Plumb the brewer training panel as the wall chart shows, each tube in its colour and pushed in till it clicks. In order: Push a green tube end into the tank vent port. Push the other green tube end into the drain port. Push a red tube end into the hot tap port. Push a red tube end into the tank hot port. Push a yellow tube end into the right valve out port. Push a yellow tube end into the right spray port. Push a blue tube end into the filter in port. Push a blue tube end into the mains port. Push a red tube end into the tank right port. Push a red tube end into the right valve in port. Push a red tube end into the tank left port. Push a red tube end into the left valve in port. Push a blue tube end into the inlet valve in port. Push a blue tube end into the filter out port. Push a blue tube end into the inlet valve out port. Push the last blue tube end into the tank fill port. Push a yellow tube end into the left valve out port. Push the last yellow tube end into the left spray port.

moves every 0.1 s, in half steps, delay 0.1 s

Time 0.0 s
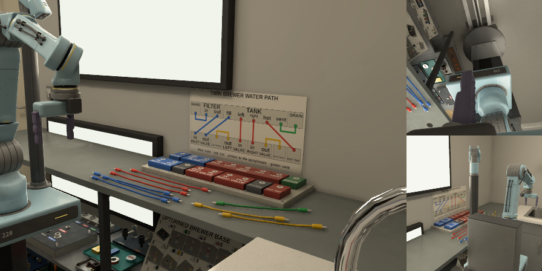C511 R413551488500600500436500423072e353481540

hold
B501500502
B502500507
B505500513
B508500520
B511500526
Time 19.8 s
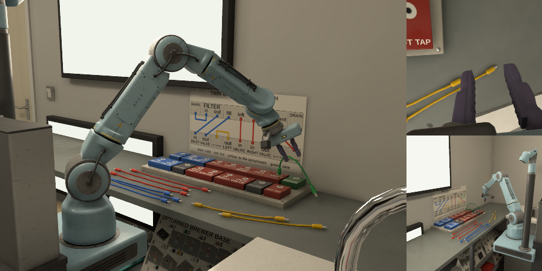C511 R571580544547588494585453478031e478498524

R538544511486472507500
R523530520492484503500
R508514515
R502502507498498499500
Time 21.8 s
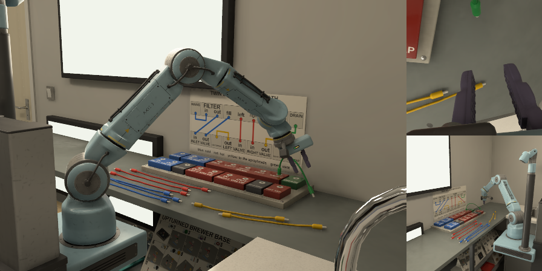C511 R576587547545589494589455494031e485504525

R508516499
R517530502
R526542504
R529546509502502501500
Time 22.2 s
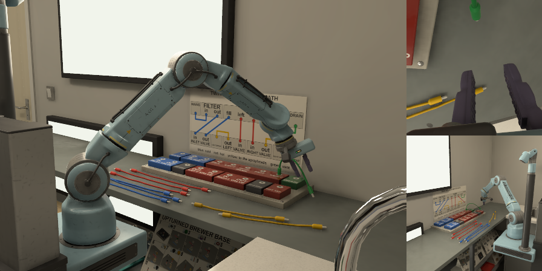C511 R580592548545589494589455494031e489508527

R529546515
R528546519501502498500
R525542527
R524542531
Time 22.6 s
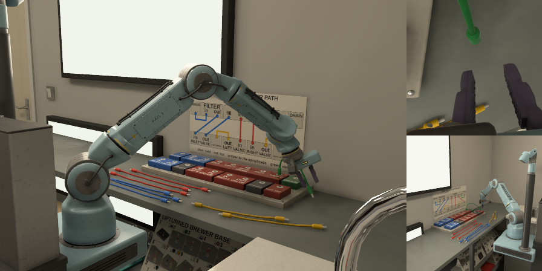C511 R586602552545589494589455492031e496517530

R519536533
R515526526
R510516519500500500500
R505510512500500500470
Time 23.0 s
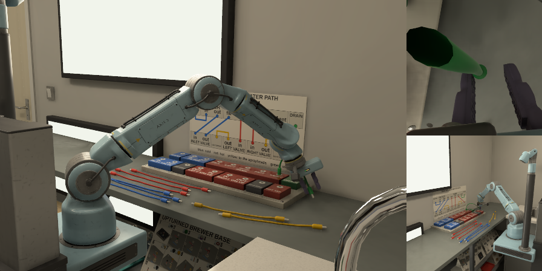C511 R589608557545589494589455492031e499524535

hold
R502500501
hold
R500500500
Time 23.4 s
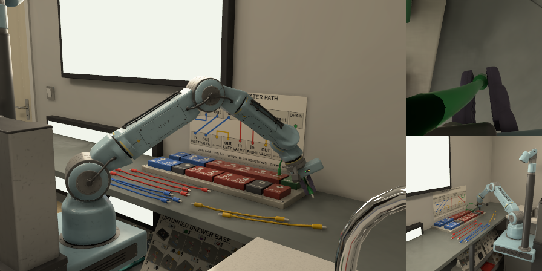C511 R590609558545589494589455492013e500525535

hold
R500496500
R500482503
R499462507503500503500
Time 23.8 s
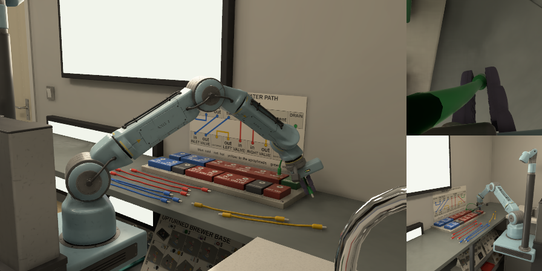C511 R590607558545589494589455492012e499524535

R496440520511500509500
R496428536520502517500
R494430553529502522500
R493440566536502523500
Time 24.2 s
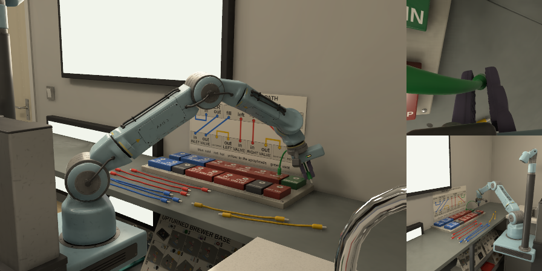C511 R588593566535593506593466486012e500522530

R491458572540502521500
R490474576545504518500
R491496574545504515500
R493512573544504514500
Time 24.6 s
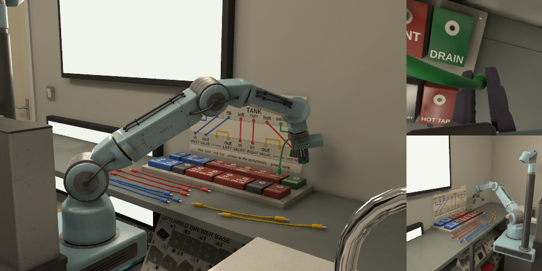C511 R587587582523591535596485476012e504527527

R493534560539504513500
R495546546533504510500
R498544524520502507500
R498536511512500505500
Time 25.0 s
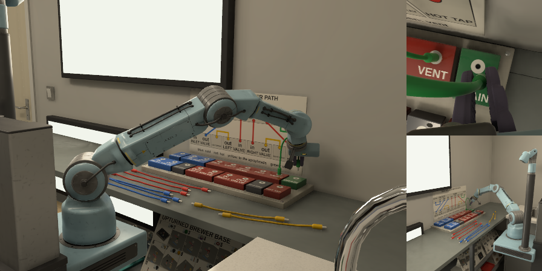C511 R586595592517582555596499472012e509534524

R499518504
hold
hold
hold
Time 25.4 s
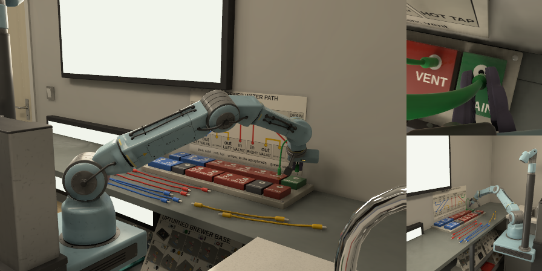C511 R585598593516581557596500472012e510536523

R500508503501500498500
R501516508505500497500
R501518508
R500514503503500500500
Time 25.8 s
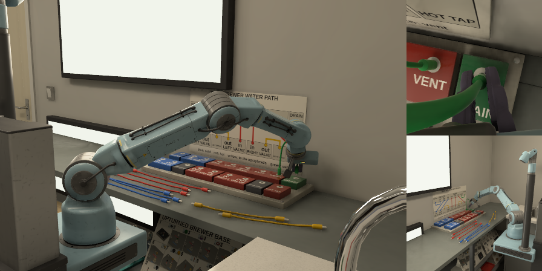C511 R586600594517579559596500472012e510537522

R500512500
R501516498
R500518500
R498524499
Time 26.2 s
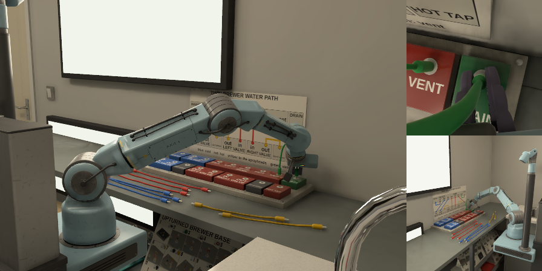C511 R585602594518578560596500472012e511538522

R498536499
R498544499
R500556497
R500562497
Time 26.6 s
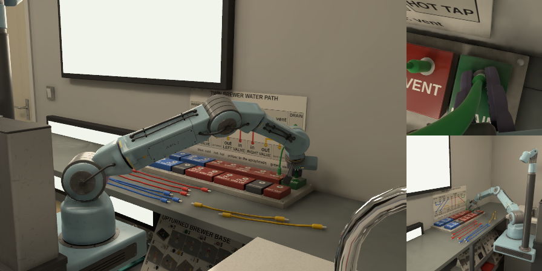C511 R585605594519577561596498472012e512540521

R500560497
R498556499
R498538499
R498518499
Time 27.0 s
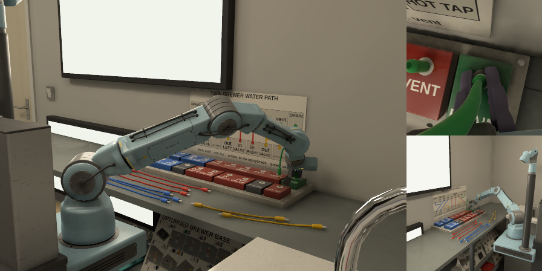C511 R585605594519577561596498472012e512539521

R498506499
R500500497
R500498497
hold
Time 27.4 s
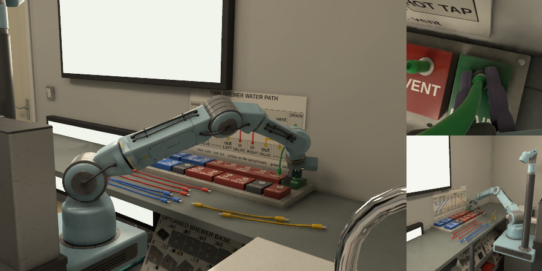C511 R586605594517578560596500472012e512539522

hold
R500498497500502500518
hold
R500498497497500500500
hold
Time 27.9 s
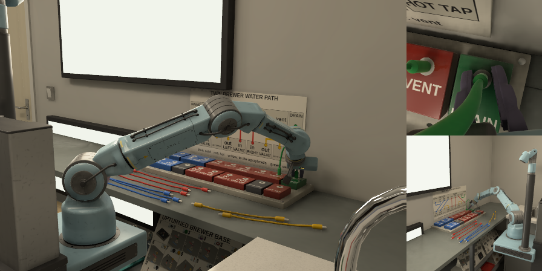C511 R585604594517579559596500472030e511539522

hold
hold
R492490491500500500497
R480474477498500499500
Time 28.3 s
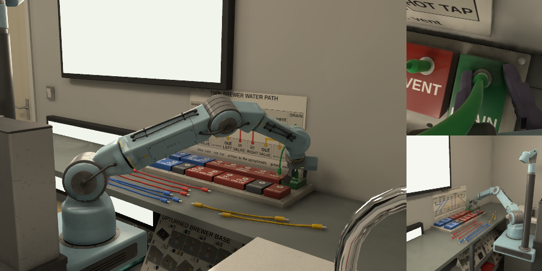C511 R585604593517579559596500472029e511538521

R455458464492496493500
R427450456481492486500
R406452456470486479500
R395462465464484477500
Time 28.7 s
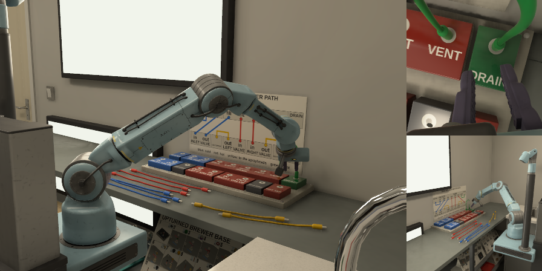C511 R570594584522584550597487479027e499517516

R399476476461482477500
R399484482459480478500
R400488485456480478500
R404492486456480481500
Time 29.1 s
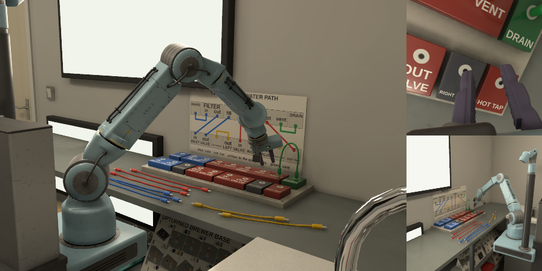C511 R548590580532591527594467499027e478499525

R410494488455480482500e414460550
R413498488455480485500
R412500492452478485500
R412502492451478487500
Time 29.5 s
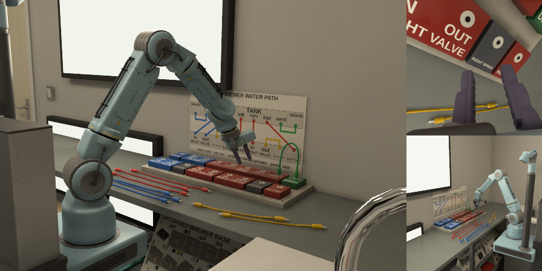C511 R529589577541591502588460525027e459491535

R409506493451480487500
R406508493451480489500
R405512494450480491500
R402516494448482492500
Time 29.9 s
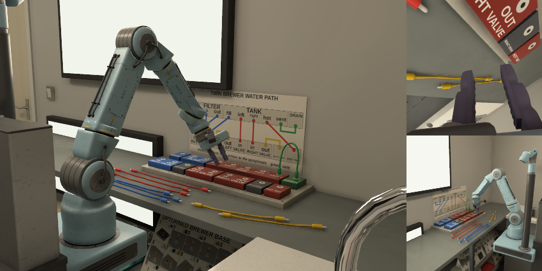C511 R509590575550584477579468552027e446489543

R402522497449484495500
R399532497450484497500
R402542497454486498500
R412550498460490500500
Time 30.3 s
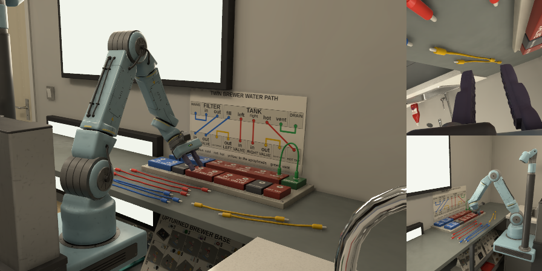C511 R487597574556570455571487569027e439493555

R433554498469492499500
R460550497479494500500
R483536498489498501500
R494518500
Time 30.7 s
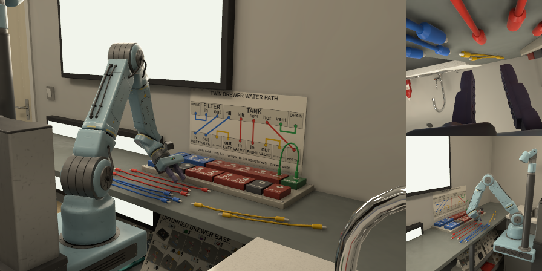C511 R477607573558561447568500574027e436501568

hold
R500500500500500500500
hold
R505504497
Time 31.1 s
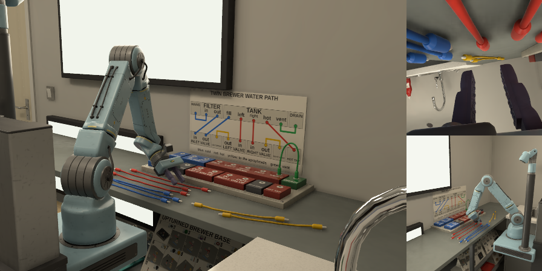C511 R477607573558561446568500573027e436502569

R518516489
R527528484
R524534484502502501500
R515534489
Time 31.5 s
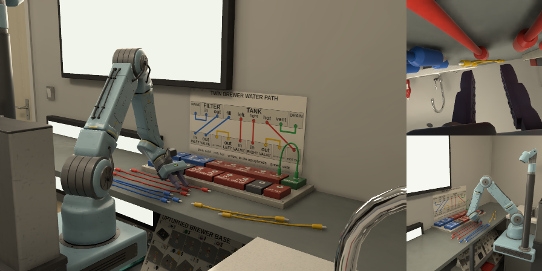C511 R482612571557562446568500573027e440505571

R508526494
R501516498500498500473
hold
R500502500500500500500
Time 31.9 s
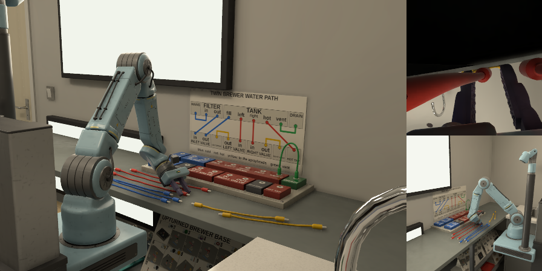C511 R483616570558562446568500573019e441507574

hold
hold
hold
R500494497
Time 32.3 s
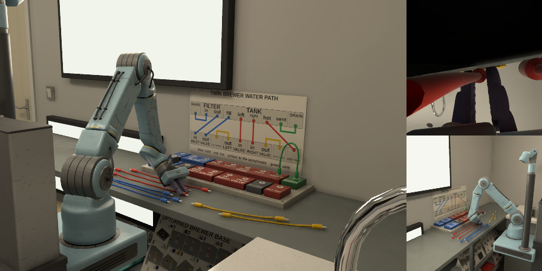C511 R483616570558562446568500573012e441508574

R504476495500500503500
R513454488505502507500
R528432474512502513500
R541422462517502520500
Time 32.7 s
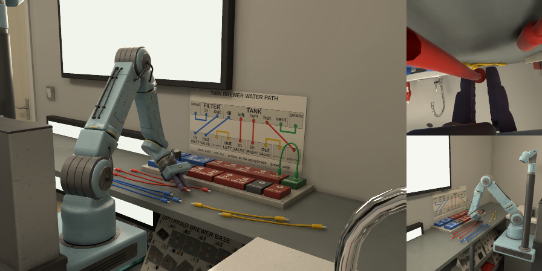C511 R486607567554567449569501573012e442499563

R553422454523504525500
R565428453529506525500
R572436456534508524500
R572444462537508524500
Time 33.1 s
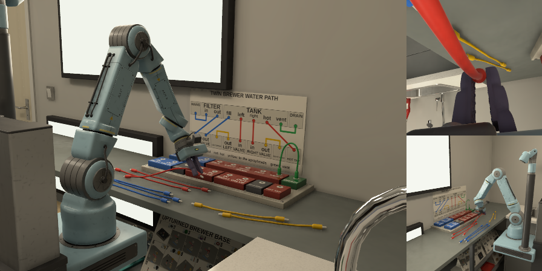C511 R499592557537585463572499570012e444486537

R578450467541510522500
R581458470543514521500
R582468478543516521500
R583476487544516519500
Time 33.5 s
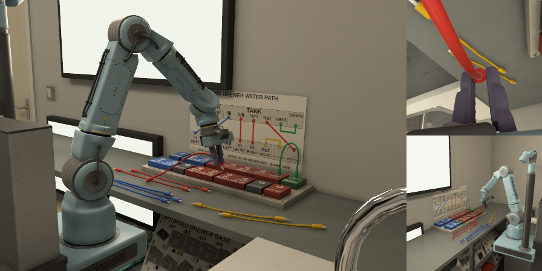C511 R516582551520597489579491560012e449484523

R585484494544516519500
R587492501545518521500
R586500511545520521500
R586508519544522522500
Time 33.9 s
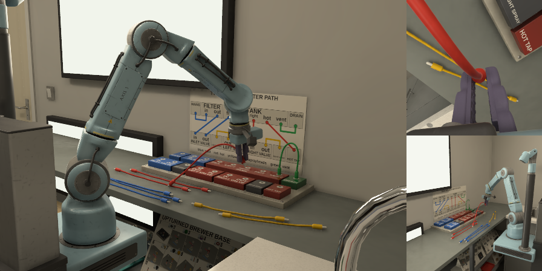C511 R535580550506598521588485544012e465489517

R586518529541522522500
R585528536539522523500
R581538547537522524500
R576548553533518523500
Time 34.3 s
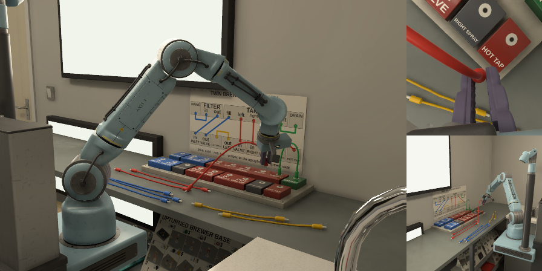C511 R554585558496588548596490525012e486503513

R562558551524514521500
R544558544517512517500
R525548529509508511500
R510532516
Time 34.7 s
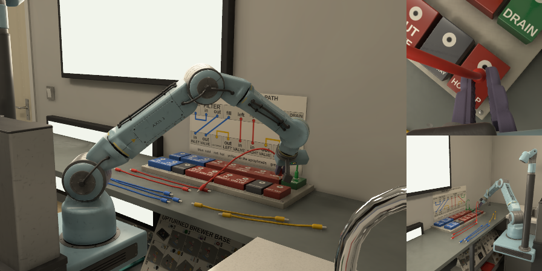C511 R565596566491579560599499516012e500518513

R501518508502500501500
R497506503
hold
hold
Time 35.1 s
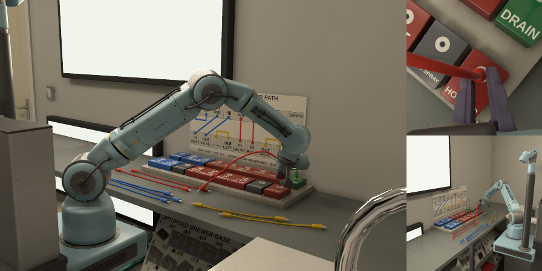C511 R565598567491579561599499516012e501519514

hold
R498506499503500503500
R498512496505500504500
R500514497
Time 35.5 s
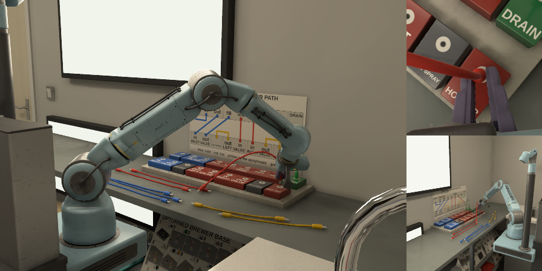C511 R565599566490578562599501516012e502520513

R500512500
R499514502
R500516500
R500518500
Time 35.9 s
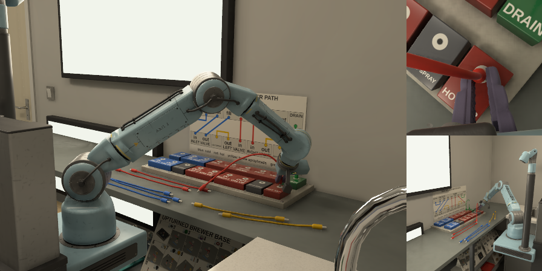C511 R565602566490577563599501515012e503522512

R499524502500500500500
R499534502
R499538502
R499548502
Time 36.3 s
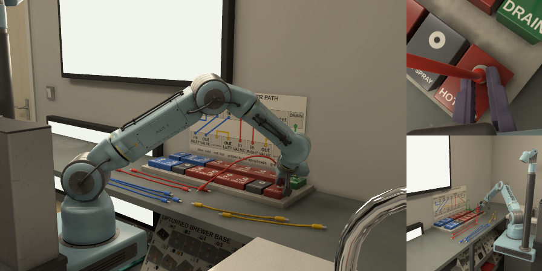C511 R565603566491576564599499515012e504523511

R499554502
hold
hold
R499530502
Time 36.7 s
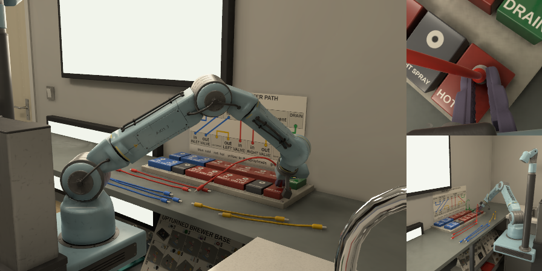C511 R565604566491575565599499515012e504524511

R499514502
R499504502
R498498499
R498496499
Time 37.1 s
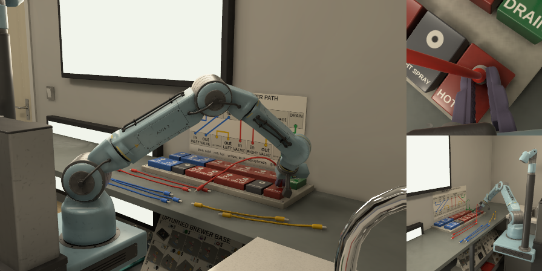C511 R565604567490577563599500515012e504523512

hold
hold
R500500500500500500500
hold
hold
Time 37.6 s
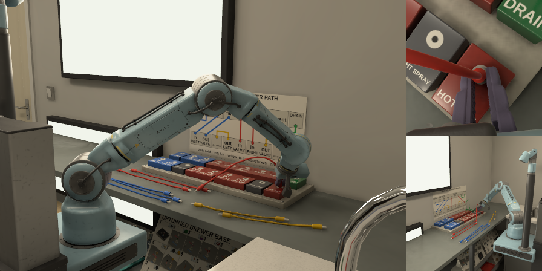C511 R565604567490577563599500515012e504523512

hold
R500500500500500500518
hold
hold
hold
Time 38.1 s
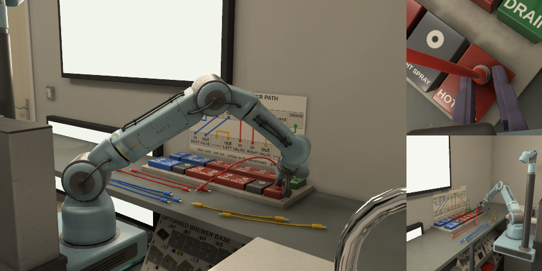C511 R565604567490577563599500515031e504523512

hold
hold
R497492492500500500497
R487472475499502502500
R469452460496508507500
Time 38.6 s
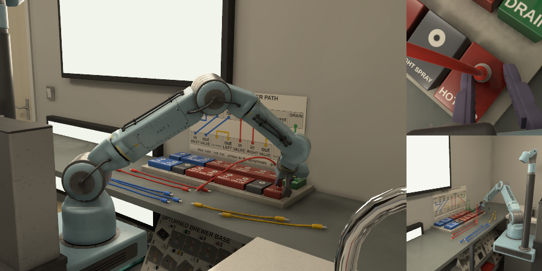C511 R563602564490577563599501515028e502520510

R440440453493518518500
R419438456488528526500
R408444466484536531500
R405452479483540532500
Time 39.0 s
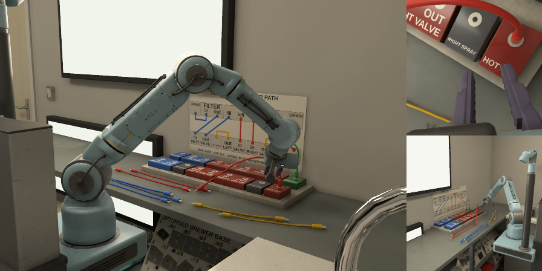C511 R547589555489580559598518494028e487504509

R406464490481540534500
R406470496481542534500
R405476503481544534500
R408482508481544531500
